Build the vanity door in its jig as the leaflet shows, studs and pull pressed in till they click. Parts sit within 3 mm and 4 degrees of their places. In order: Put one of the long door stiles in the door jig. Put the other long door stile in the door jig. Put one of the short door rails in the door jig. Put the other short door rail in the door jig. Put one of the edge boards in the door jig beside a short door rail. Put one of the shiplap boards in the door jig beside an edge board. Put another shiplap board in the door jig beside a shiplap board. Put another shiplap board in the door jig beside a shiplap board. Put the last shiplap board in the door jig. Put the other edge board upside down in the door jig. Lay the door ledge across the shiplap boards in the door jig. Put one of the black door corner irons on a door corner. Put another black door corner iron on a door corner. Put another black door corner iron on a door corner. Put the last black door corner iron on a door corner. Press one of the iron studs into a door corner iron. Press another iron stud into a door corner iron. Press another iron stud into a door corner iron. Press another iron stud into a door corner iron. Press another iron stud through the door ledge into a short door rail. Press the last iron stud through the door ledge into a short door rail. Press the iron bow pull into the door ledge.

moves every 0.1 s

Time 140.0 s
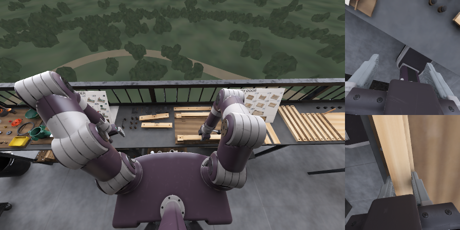C558 R559715333500600499497501600036e557590324 L408680319500600500593500537094e421556302

R500489499
hold
hold
hold
hold
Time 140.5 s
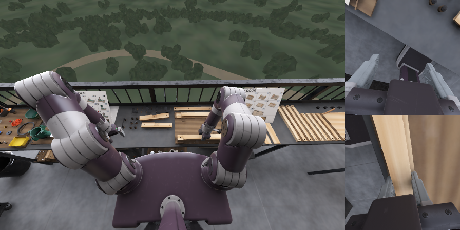C558 R559714333499600499497501600036e557587324 L408680319500600500593500537094e421556302

R500499499
R499501500500500501500
R498503500499500503500
R498504499499500503500
R499505499500500502500
